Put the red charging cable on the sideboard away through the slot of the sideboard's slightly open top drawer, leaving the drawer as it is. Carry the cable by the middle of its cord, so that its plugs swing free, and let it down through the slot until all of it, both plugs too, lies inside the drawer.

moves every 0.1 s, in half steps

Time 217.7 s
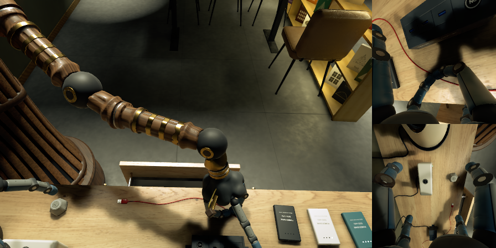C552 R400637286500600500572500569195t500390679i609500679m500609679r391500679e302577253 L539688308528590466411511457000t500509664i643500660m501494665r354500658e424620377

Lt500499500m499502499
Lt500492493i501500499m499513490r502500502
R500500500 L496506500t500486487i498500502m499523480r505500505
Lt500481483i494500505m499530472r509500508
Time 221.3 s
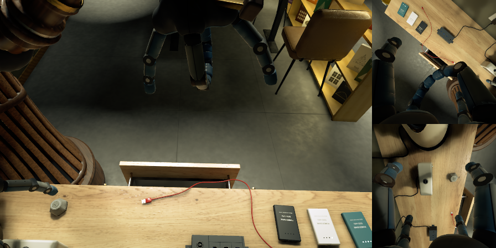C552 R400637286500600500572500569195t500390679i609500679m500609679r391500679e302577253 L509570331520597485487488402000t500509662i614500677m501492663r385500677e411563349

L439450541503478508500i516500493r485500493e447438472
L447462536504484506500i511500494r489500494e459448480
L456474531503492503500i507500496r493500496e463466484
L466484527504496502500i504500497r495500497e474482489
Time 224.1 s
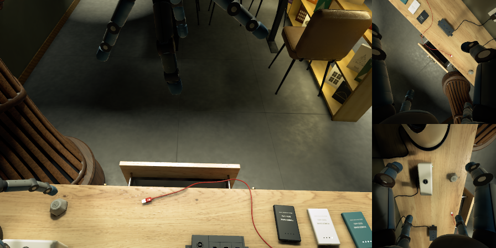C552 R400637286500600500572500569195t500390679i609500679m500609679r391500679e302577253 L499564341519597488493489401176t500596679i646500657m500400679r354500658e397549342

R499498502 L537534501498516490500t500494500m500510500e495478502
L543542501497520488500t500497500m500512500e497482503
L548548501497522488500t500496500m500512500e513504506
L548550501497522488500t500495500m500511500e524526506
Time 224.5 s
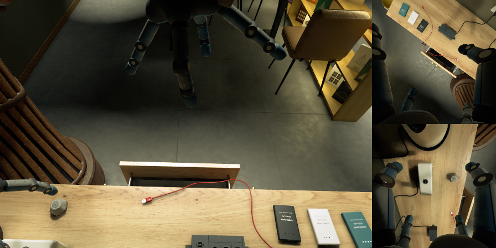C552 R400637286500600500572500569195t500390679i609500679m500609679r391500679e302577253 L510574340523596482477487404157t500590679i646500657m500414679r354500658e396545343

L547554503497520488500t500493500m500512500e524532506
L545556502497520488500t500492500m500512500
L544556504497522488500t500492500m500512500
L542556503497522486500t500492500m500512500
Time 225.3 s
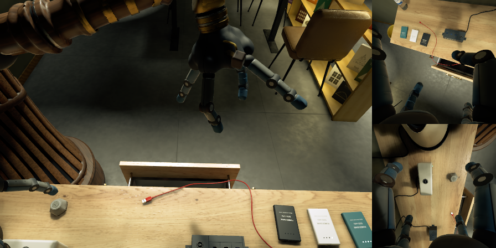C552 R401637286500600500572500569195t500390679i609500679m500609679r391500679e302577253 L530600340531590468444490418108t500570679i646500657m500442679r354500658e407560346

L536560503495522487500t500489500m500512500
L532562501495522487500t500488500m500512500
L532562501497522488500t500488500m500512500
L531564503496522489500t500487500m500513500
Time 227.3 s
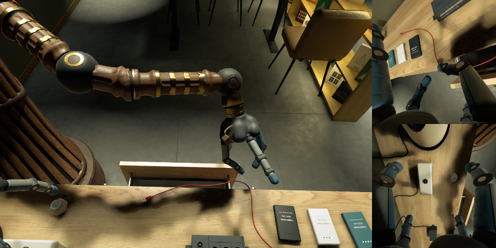C552 R401637286500600500572500569195t500390679i609500679m500609679r391500679e302577253 L554669339529576442407507463031t500526679i645500659m500475679r354500657e430599372

Li502500498
hold
hold
hold
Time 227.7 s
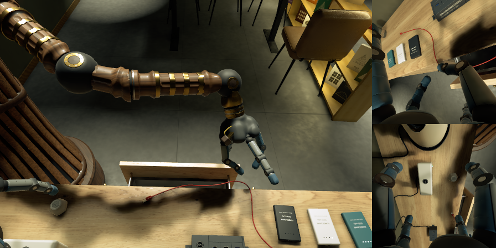C552 R401637286500600500572500569195t500390679i609500679m500609679r391500679e302577253 L554669338529576442407507463032t500526679i646500657m500474679r354500658e430599372

hold
hold
L496496500
hold
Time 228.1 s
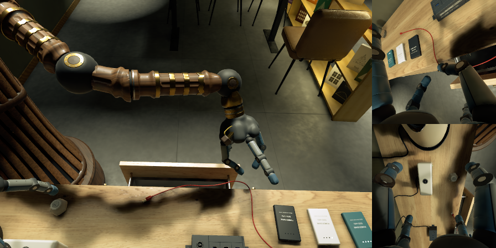C552 R401637286500600500572500569195t500390679i609500679m500609679r391500679e302577253 L554669339529576442407507463032t500526679i646500657m500474679r354500658e430599372

hold
hold
hold
hold
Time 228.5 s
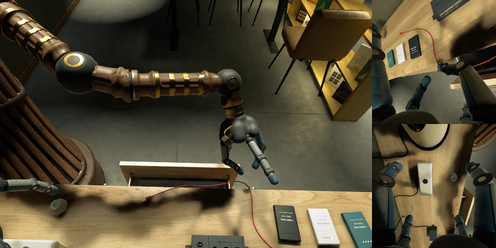C552 R401637286500600500572500569195t500390679i609500679m500609679r391500679e302577253 L554669338529576442407507463032t500526679i646500657m500474679r354500658e430599372

L494518499
L492540499
L492556499
L494560499
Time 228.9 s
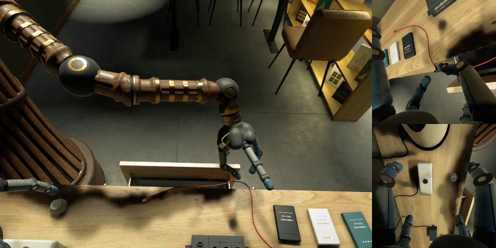C552 R401637286500600500572500569195t500390679i609500679m500609679r391500679e302577253 L553679338528577442407507463032t500526679i646500657m500474679r354500658e430603373

L494566499
L494564499e513526534
L493556501
L496544500
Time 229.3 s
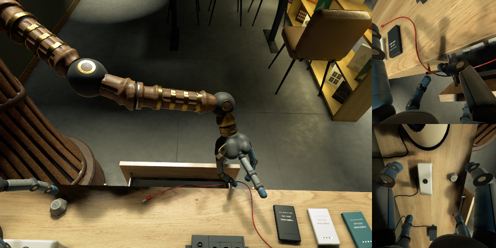C552 R401637286500600500572500569195t500390679i609500679m500609679r391500679e302577253 L552693338528577442407507463032t500526679i646500657m500474679r354500658e431609379

L496532500
L497518503
L496506500
hold
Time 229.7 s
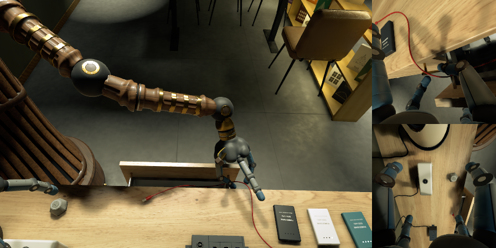C552 R401637286500600500572500569195t500390679i609500679m500609679r391500679e302577253 L553698338529576442407507463032t500526679i646500657m500474679r354500658e432612382

hold
hold
Lt500495500m500505500
hold
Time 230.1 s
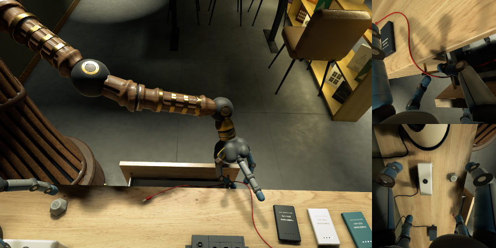C552 R401637286500600500572500569195t500390679i609500679m500609679r391500679e302577253 L552698338529576442407507463027t500523679i646500657m500476679r354500658e432612382

Lt500495500m500506500
Lt500495500m500506500
Lt500495500m500506500
Lt500495500m500506500
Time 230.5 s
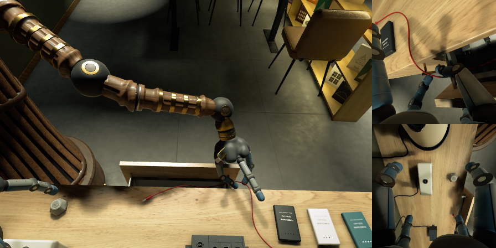C552 R401637286500600500572500569195t500390679i609500679m500609679r391500679e302577253 L552698338529576442407507463014t500517679i646500657m500483679r354500658e432612382

Lt500495500m500506500
Lt500495500m500506499
Lt500495500m500507499
Lt500495500m500506500
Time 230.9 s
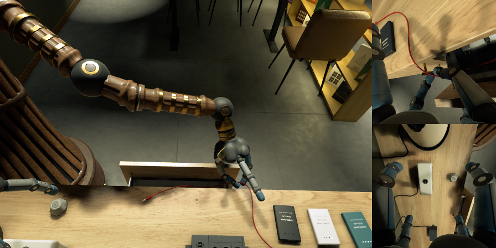C552 R401637286500600500572500569195t500390679i609500679m500609679r391500679e302577253 L552698338529576442407507463001t500511679i646500657m500490679r354500658e432612382

Lt500495500m500506501
Lt500494500m500507501
Lt500493500m500507499
Lt500490497i499500501m500513494
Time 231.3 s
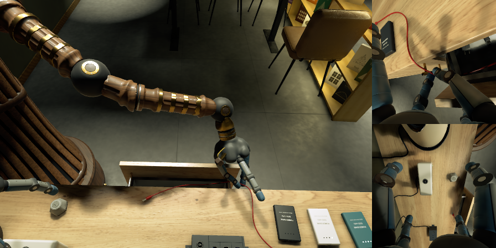C552 R401637286500600500572500569195t500390679i609500679m500609679r391500679e302577253 L552698338529576442407507463000t500507682i646500657m500491683r354500658e432612382

Lt500480487i494500505m500532482r503500503
Lt500472478i493500506m500547467r507500506
Lt500470476i492500506m500551461r509500508
Li492500506r508500506
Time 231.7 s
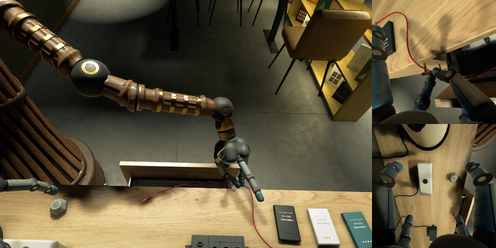C552 R401637286500600500572500569195t500390679i609500679m500609679r391500679e302577253 L552698338529576442407507463000t500507680i638500664m501495681r361500664e432612382

Li492500506r508500506
Li492500505r507500505
Li492500505
L495490502i492500505
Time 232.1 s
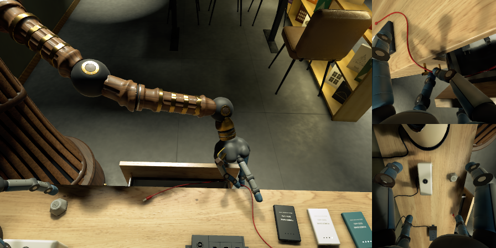C552 R401637286500600500572500569195t500390679i609500679m500609679r391500679e302577253 L552697338529576442407507463000t500507680i629500670m500495681r372500672e432612382

L495480502i492500505r499500499
L497466503i491500505
L498454505i493500504
L498438510i495500502
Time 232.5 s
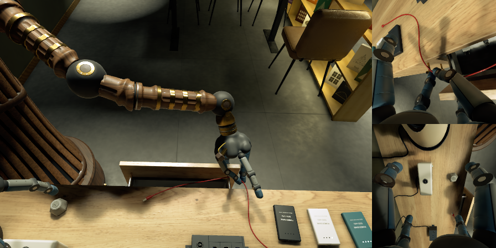C552 R401637286500600500572500569195t500390679i609500679m500609679r391500679e302577253 L552690339529576442407507463000t500507680i619500676m500495681r376500674e430610378

L496424514i496500501e502466481
L495412515501496503500i497500501e498458475
L495400511501488507500e495454472
L494396508502480510500e492452468
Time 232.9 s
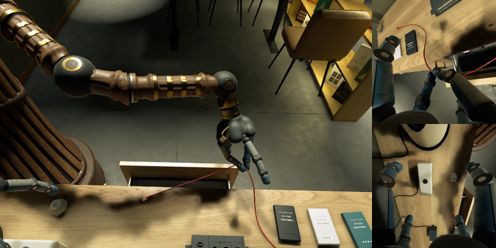C552 R401637286500600500572500569195t500390679i609500679m500609679r391500679e302577253 L552670342530577444410505457000t500507680i616500677m501495681r376500674e428601370

L491394507503476512500e490448467
L489394506504474515500e489446471
L488394503504474515500e491442474
L484396502505474513500e487446475
